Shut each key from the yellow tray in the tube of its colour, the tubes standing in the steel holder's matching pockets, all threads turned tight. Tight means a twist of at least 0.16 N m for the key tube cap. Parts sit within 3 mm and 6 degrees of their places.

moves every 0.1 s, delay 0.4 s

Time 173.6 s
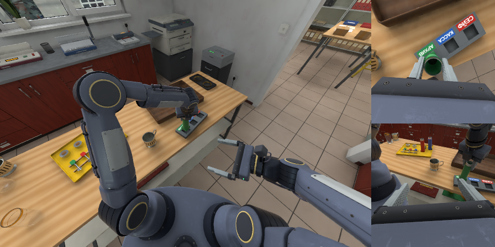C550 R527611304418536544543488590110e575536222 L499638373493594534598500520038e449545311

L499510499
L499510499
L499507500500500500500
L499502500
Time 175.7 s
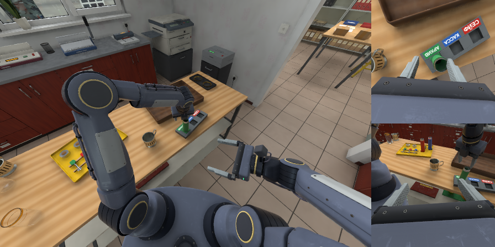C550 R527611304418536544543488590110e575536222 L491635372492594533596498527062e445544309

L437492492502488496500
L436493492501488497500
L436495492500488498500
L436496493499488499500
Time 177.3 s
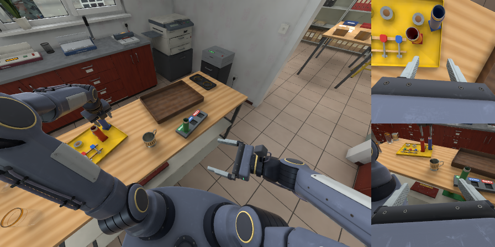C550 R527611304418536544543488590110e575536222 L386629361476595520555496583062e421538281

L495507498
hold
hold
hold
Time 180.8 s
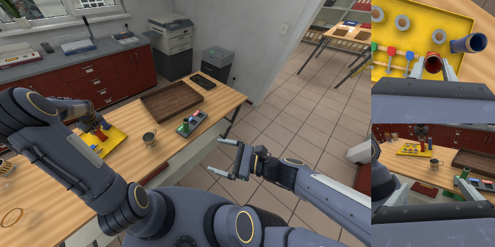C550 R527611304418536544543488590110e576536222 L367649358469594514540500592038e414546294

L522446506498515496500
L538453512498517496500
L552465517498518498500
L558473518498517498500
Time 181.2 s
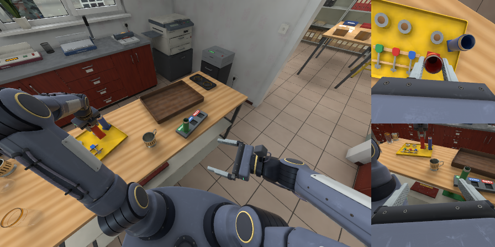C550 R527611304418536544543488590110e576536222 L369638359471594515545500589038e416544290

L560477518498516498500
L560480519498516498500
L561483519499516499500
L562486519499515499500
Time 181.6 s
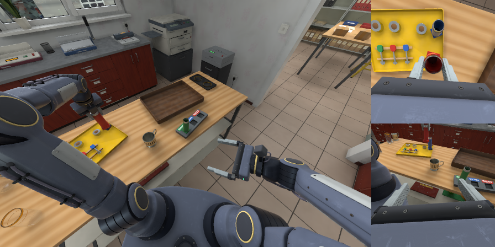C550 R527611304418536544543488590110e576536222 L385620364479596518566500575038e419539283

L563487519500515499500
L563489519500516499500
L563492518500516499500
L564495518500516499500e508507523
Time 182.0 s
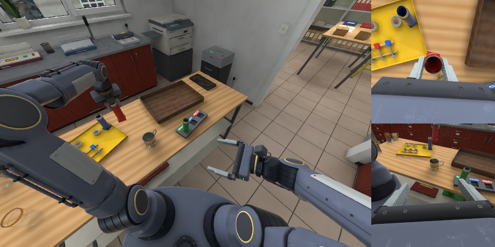C550 R527611304418536544543488590110e575536222 L410613372485597520581500559038e422538284

L564497518501516499500e509508526
L563500518501515499500
L563501517501515499500
L565504517501516499500
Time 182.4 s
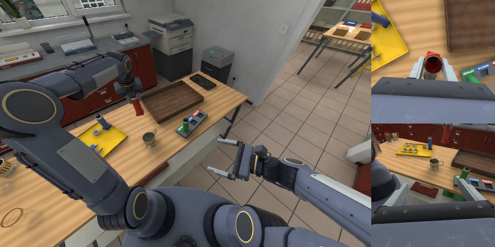C550 R527611304418536544543488590110e575536222 L436609380491597522592500539038e425539290

L563506517501516499500
L562508516502515500500
L563509516502515500500
L562510516502515500500
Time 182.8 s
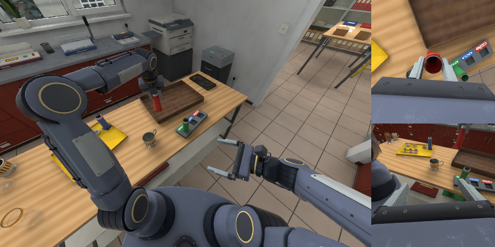C550 R527611304418536544543488590110e575536222 L462610388497597523598499518038e430543301

L559511516502515499500
L559513516503516499500
L556516515503516500500
L555520514504516500500
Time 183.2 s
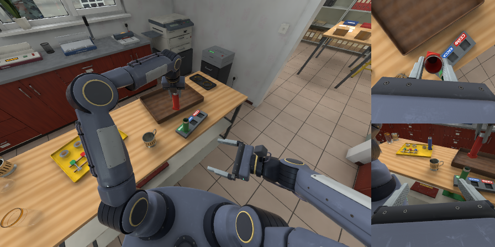C550 R527611304418536544543488590110e575536222 L488614395502597525600499496038e441548314

L547526512504515500500
L539534510504516499500e520527518
L525536507504514499500e508522515
L510534503503510499500
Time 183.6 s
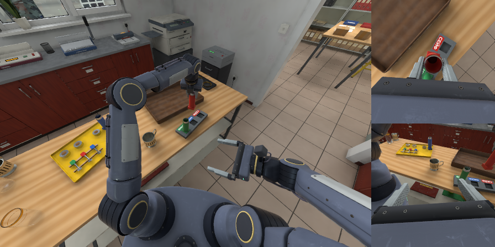C550 R527611304418536544543488590110e575536221 L512620401508596527596499473038e456557324

L502524500502506500500
L498511499501503500500
L498502499
hold
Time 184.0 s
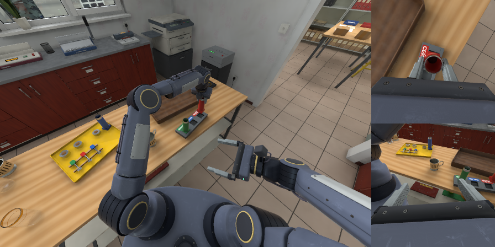C550 R526611304418536544543488590110e575536221 L527634405515594529589500454038e465567331

hold
hold
hold
L498498499
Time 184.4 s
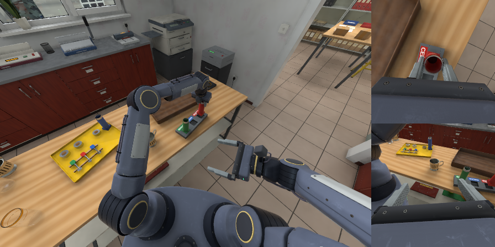C550 R526611304418536544543488590110e575536222 L527639405516594530587501450038e464569332

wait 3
L500506498
L501513497
L500516498
L499512499
L499510499
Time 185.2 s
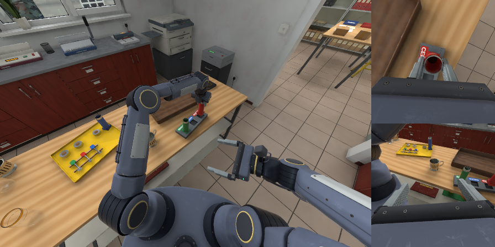C550 R526611304418536544543488590110e575536222 L527639405516594530587501450038e463569332

L499511499
hold
L499502499
hold
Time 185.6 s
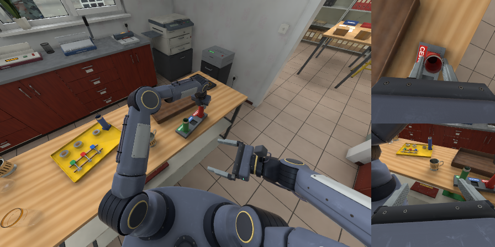C550 R526611304418536544543488590110e575536222 L527645405516594530587501450038e464571333

hold
L500499499500500500500
hold
hold
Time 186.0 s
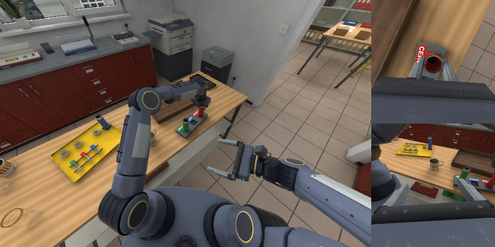C550 R527611304418536544543488590110e575536222 L527647405516594530587501450038e464571334

hold
L499499499500500500524
hold
hold
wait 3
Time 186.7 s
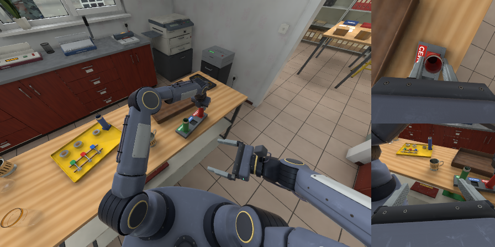C550 R527611304418536544543488590110e575536222 L527647405516594530587501450038e464571334

L500494499
L500481499500499500500
L493467499499496500500
L478460497500493500500
L461462494500491501500
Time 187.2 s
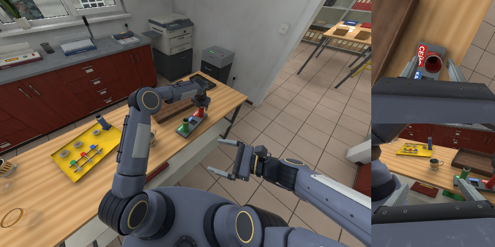C550 R527611304418536544543488590110e575536222 L527647405516594530587501450062e464571334

L445473491501490502500
L435485490501491502500
L430493490501492502500
L432495490501493502500e460482478
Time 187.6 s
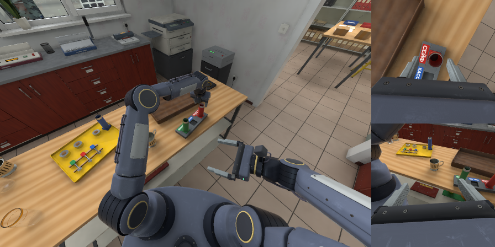C550 R526611304418536544543488590110e575536222 L523637404515594530589501455062e462566331

L432496490501493502500
L433497489501494502500
L432498489501493502500
L434498489502493501500
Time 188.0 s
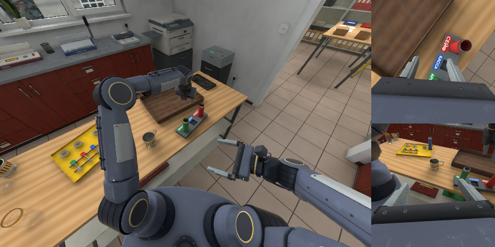C550 R527611304418536544543488590110e575536222 L499629401508594533594503467062e447555322

L433498489501493501500
L432499489501493501500
L432500489500493500500
L433500489500493500500
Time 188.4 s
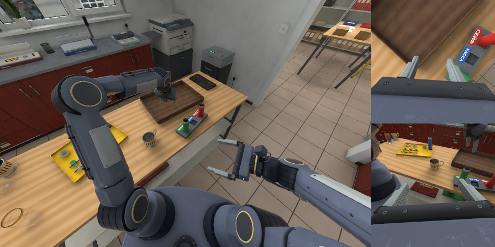C550 R527611304418536544543488590110e575536222 L471628397503593536597506476062e432548311

L432500489500492500500
L433501489500492499500
L433501488500492498500e482503486
L435501488500492498500
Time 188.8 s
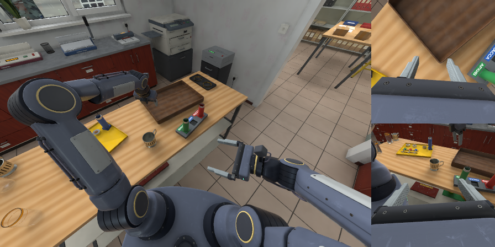C550 R527611304418536544543488590110e575536222 L443628393499593537599507486062e423545301

L435502488499492499500
L435502489499492499500
L437504489499492498500
L437505488499492498500
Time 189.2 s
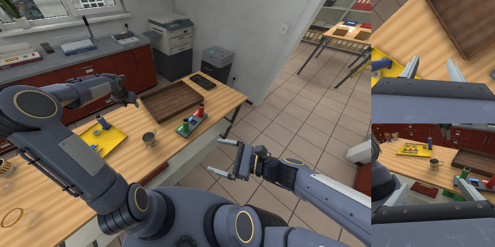C550 R527611304418536544543488590110e575536222 L415628389496593537600505497062e416545294

L440507489499492498500
L447510490500493499500
L464515493500494499500
L480515496500496500500
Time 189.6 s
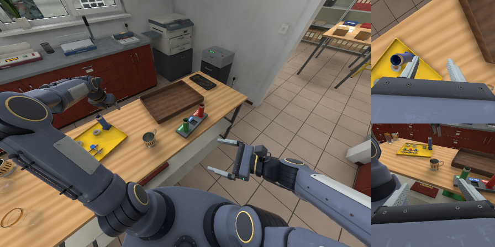C550 R527611304418536544543488590110e575536222 L388629385495594535600503508062e410548292

L491509498
hold
hold
hold
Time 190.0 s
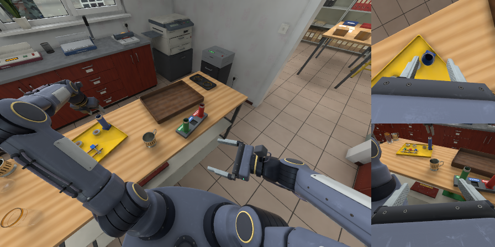C550 R527611304418536544543488590110e576536222 L367634381494594534598500518062e404554294

hold
hold
L502498499
hold
hold
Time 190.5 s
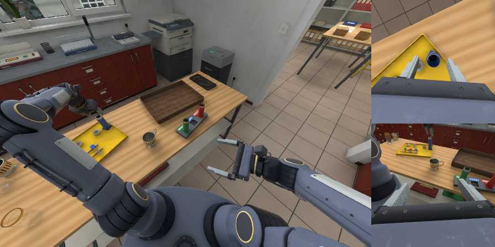C550 R527611304418536544543488590110e576536222 L365637381493594533598500520062e402555295

L501499499
hold
L501500500
L501507500
L500516500500499500500
L500520499
L500519500
L501517499
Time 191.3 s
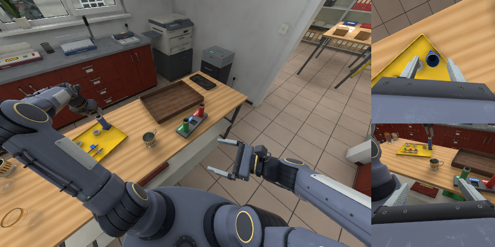C550 R527611304418536544543488590110e576536222 L365637381493594534598500520062e403555295

L501515499
L501509499
hold
L500499499
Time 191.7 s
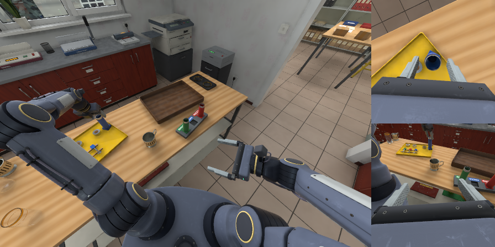C550 R527611304418536544543488590110e576536222 L365644381493594533598500521062e401557297

hold
hold
hold
L501499499500500500460
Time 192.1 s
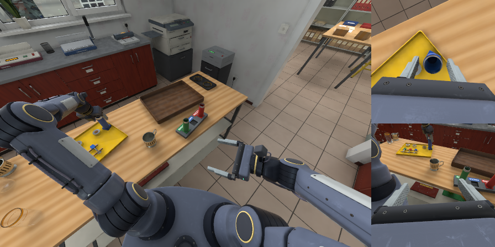C550 R527611304418536544543488590110e576536222 L365649381493594533598500521062e400559298

L501499499500500500460
L501499499500500500460
hold
L500498499500500500460
L500498499500500500490
L501493499501500500490
L501480499501501500490
L503464499500502500500e503490490
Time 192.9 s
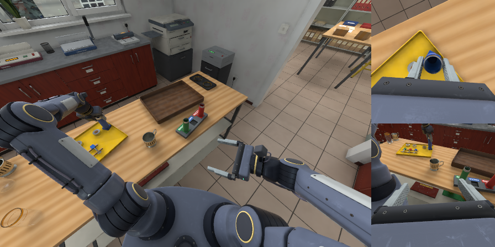C550 R527611304418536544543488590110e576536222 L365649381493594533598500521039e400559298

L507449500500503499500
L517445500500504499500
L536452501500505500500
L552462502500506500500
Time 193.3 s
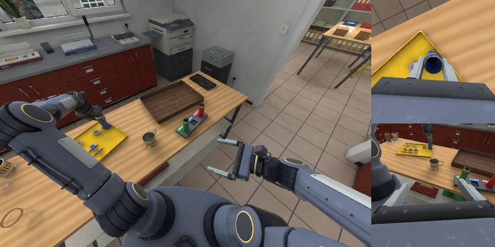C550 R527611304418536544543488590110e576536222 L365646381493594534598500520038e401557297

L559472502499505500500
L560476503500505500500
L561480503500505500500
L563482503500505500500
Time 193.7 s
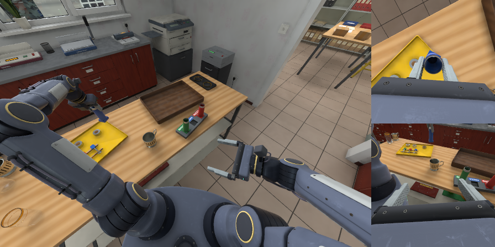C550 R527611304418536544543488590110e576536222 L373626381496594534599499515038e406551292

L563484503500504500500
L565485503500504500500
L565487503500505500500
L565491502500505500500
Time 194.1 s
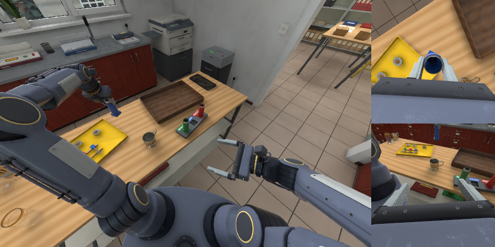C550 R527611304418536544543488590110e576536222 L397616383498594534600500507038e414544288

L564494503500505500500
L565496503500505499500
L566499503500505499500e510504519
L564502503500505500500e511506521
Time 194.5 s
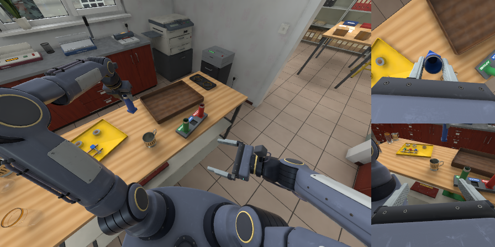C550 R527611304418536544543488590110e575536222 L424610384499594533600500501038e419541288

L565504503501505500500
L564506503501504499500
L564510502500505499500
L563513502500505500500
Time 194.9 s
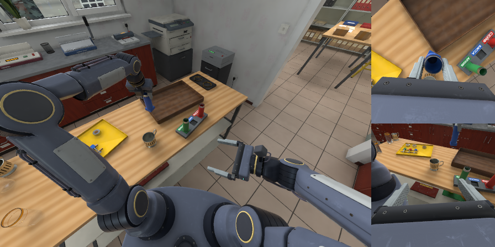C550 R527611304418536544543488590110e575536222 L450609386502594533600500494038e423541293

L560514503501505500500
L558517502501505499500
L555521502500505499500
L549527502500504500500e528517525
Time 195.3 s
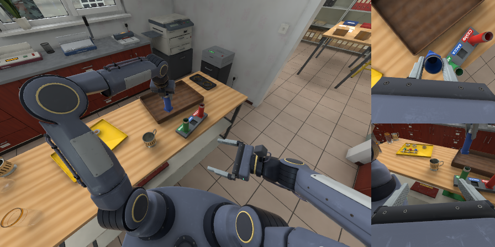C550 R527611304418536544543488590110e575536222 L477612387504594533599500488038e431544304

L540534502501504500500
L528538501501505499500
L512536499
L503527498500503499500
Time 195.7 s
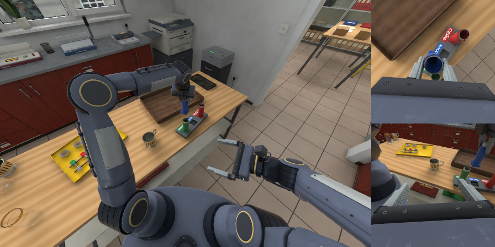C550 R527611304418536544543488590110e575536222 L501620389506594533598500481038e444548314

L499513499
hold
hold
hold
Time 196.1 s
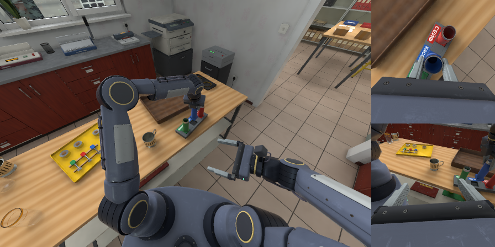C550 R526611304418536544543488590110e575536222 L514635389508594533597500475038e452555322

hold
hold
L498499499
hold
L498499499
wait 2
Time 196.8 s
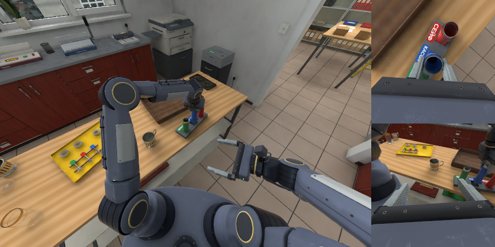C550 R527611304418536544543488590110e575536222 L514639389509594533597500474038e452556323

L499504498
L499510497500501500500
L500512497
L500510497
L500508498
